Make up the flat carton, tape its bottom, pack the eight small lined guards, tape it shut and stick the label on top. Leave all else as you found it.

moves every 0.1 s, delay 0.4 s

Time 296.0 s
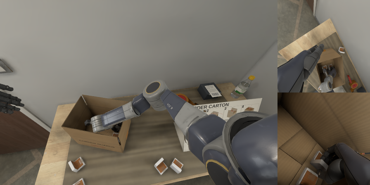C550 R467686328521596482518514597025t515527624i521567625m505566625r488567621l472569609e519591318 L387589323586538535542409497029t555396575i527355595m504350606r482355597l460378585e376579236 E480550

R484449496e489474502
R485449495
R485448495
R485448496
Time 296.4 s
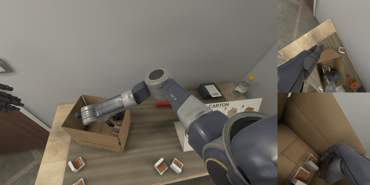C550 R463662327521596483518514597025t515527624i521567625m505566625r488567621l472569609e519580323 L387589323586538535542409497029t555396575i527355595m504350606r482355597l460378585e376579236 E480550

R489460497e489479497
R496481498
hold
hold
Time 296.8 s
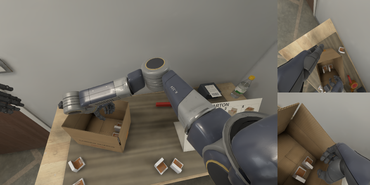C550 R455639325521596483518514597025t515527624i521567625m505566625r488567621l472569609e515569323 L387589323586538535542409497029t555396575i527355595m504350606r482355597l460378585e376579236 E480550

hold
hold
R502500500
hold
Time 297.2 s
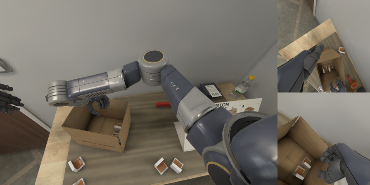C550 R452629325521596482518514597025t515527624i521567625m505566625r488567621l472569609e513563323 L387589323586538535542409497029t555396575i527355595m504350606r482355597l460378585e376579237 E480550

R502500500
Lm500501500
R502500499 Lm500497496
hold
R498495488500497501500t500496500i500504500m499505500r500505500l500505500
R492486469498492504500
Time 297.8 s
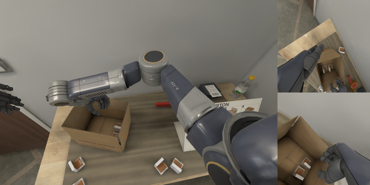C550 R452629325521596482518514597025t515527624i521567625m505566625r488567621l472569609e513563323 L387589323586538535542409497029t555396575i527355595m504350606r482355597l460378585e376579236 E480550

R488480455497488506500t500492500i500508500m500508500r500508500l500508500
R486480450497487506500e488493494
R486485449497486506500m500504500r500504500l500504500e485494492
R486490451497486506500e486498492
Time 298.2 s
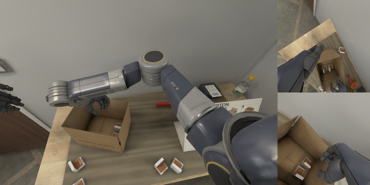C550 R452629323521596483516514598027t515526624i521568625m504567625r488568621l472570609e513563323 L387589323586539535542409497029t555396575i527355595m504350607r482355597l460378585e376579236 E480550

R486494452497486507500e485500491
R486498451497486507500
R487504452497486507500
R488512456497486507500
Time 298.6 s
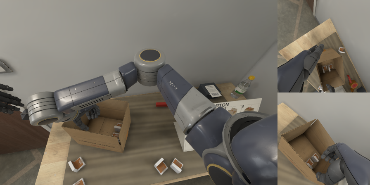C550 R445621303516597482496519598042t515519624i521575625m504575625r488576621l472578609e508561321 L387589323586538535542409497029t555396575i527355595m504350606r482355597l460378585e376579236 E480550

R490521461497488506500e487513489
R492529467498491504500e487514488
R493536473498494503500e489519488
R494543477498495503500e492525488
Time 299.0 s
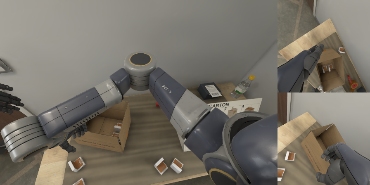C550 R438620282510598481473521594043t515518624i521576625m504576625r488576621l472578609e501562316 L387589323586538535542409497029t555396575i527355595m504350606r482355597l460378585e376579237 E480550

R495547479499494503500e494527488
R496548480499494503500e494525487
R495548480499495503500e494524485
R495548480499495503500e494525483
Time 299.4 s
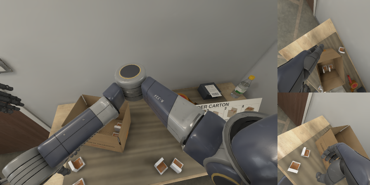C550 R434633267507598479458522588043t515518624i521576625m504576625r488576621l472578609e495569311 L387589323586539535542409497029t555396575i527355595m504350606r482355597l460378585e376579237 E480550

R495549479499494503500e495525482
R495549479499494504500e496525480
R497537485499496503500e498519484
R500517493
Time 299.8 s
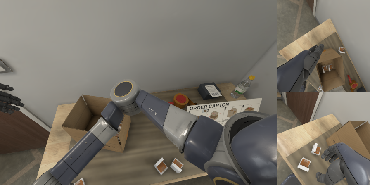C550 R431651259505597478451522584043t515518624i521576625m504576625r488576621l472578609e492580304 L387589323586539535542409497029t555396575i527355595m504350606r482355597l460378585e376579237 E480550

R501502499500500501500
R501499500
hold
R501507500
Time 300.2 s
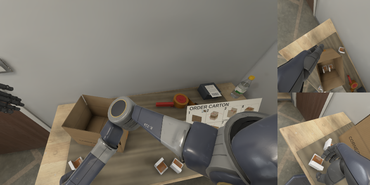C550 R429674250503597476442521579043t515518624i521576625m504576625r488576621l472578609e490590296 L387589323586538535542409497029t555396575i527355595m504350606r482355597l460378585e377579237 E480550

R501522500500501500500
R501531500
R501529500e500512489
R501520500
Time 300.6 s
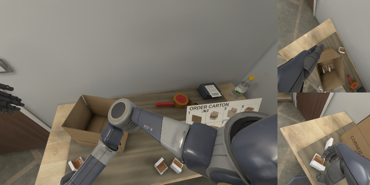C550 R428675250503597476442521579043t515518624i521576625m504576625r488576621l472578609e490591296 L387589323586539535542409497029t555396575i527355595m504350606r482355597l460378585e376579237 E480550

R501508500
hold
hold
Rt500508501i500491500m500492500r500492500l500492500
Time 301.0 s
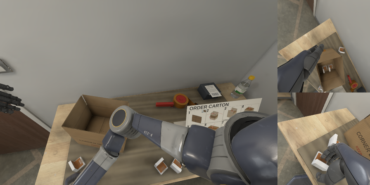C550 R428686250503597476443521579043t515518624i521576625m504576625r488576621l472578609e491596292 L387589323586539535542409497029t555396575i527355595m504350606r482355597l460378585e376579237 E480550

Rt500511501i500488500m500488500r500488500l500488500
Rt500511500i500487500m500488500r500488500l500488500
Rt500512500i500489500m500488500r500488500l500488500
Rt500504500i500494500m500495500r500495500l500495500
Rt500498500r500495500l501495500
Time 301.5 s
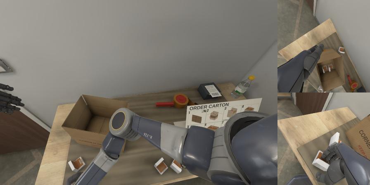C550 R428689250502597476443521579039t515520624i521573626m504574625r488574622l472577609e491597291 L387589323586539535542409497029t555396575i527355595m504350606r482355597l460378585e376579237 E480550

Rt500504498i499497499r500495500l501495500
Rt501510497i499496498m500499499
Rt501514496i499495498m500498499r500498499
Rt501512497r500498499
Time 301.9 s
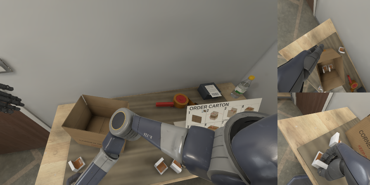C550 R428689250502597476443521579015t515531625i522560626m504561626r488560622l472561609e491597291 L387589323586538535542409497029t555396575i527355595m504350606r482355597l460378585e376579237 E480550

Rt500511497i500493498m500497499
hold
hold
R502478500
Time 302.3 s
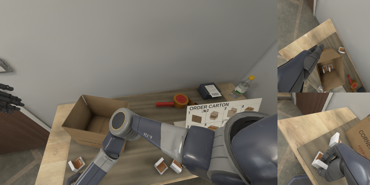C550 R428689250502597476443521579013t516532624i521559625m504560625r488557622l473557609e491597291 L387589323586538535542409497029t555396575i527355595m504350606r482355597l460378585e376579237 E480550

R502456501500501500500e499480517
R502448506500502500500e499475520
R504450510500503500500e502476520
R505450515500505500500e505476521
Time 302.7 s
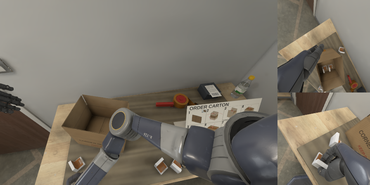C550 R428688250503597476443521579011t516533624i521559625m504559625r487556622l473556609e491597291 L387589323586538535542409497029t555396575i527355595m504350606r482355597l460378585e376579237 E480550

R505451518500506500500e506476520
R505452518500506500500e508478519
R506452518500505499500e508477517
R506452519500505499500e508475516 Lm500501500
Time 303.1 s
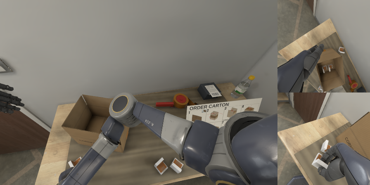C550 R429668253501597476445521581011t516533624i521559625m504559625r487556622l473556609e491588299 L387589323586538535542409497029t555396575i527355595m504350606r482355597l460378585e376579237 E480550

R506452519500506500500t499509498i500493498m501497499r500498499l500499500e509476515 Lm500497496
R506453519500506500500e510476514
R506455521500505500500
R507462525500506500500
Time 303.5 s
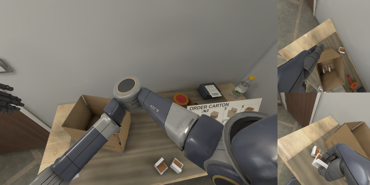C550 R431645262499597476453521586010t516534624i521559625m504559625r487556622l473556609e495578308 L387589323586538535542409497029t555396575i527355595m504350606r482355597l460378585e376579237 E480550

R508468528500507499500
R509476534500510499500
R511484540500513500500e520491513
R512492544500515500500e523492514
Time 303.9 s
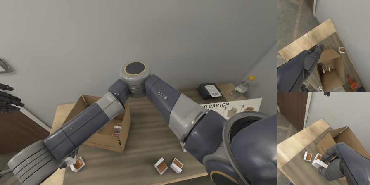C550 R432627270497597476460521589010t515534624i522558626m504558625r487556621l473556609e499567314 L387589323586538535542409497029t555396575i527355595m504350607r482355597l460378585e376579237 E480550

R513498547500515500500
R513503548501515500500
R512506547501515500500
R512511547500514500500e521506508
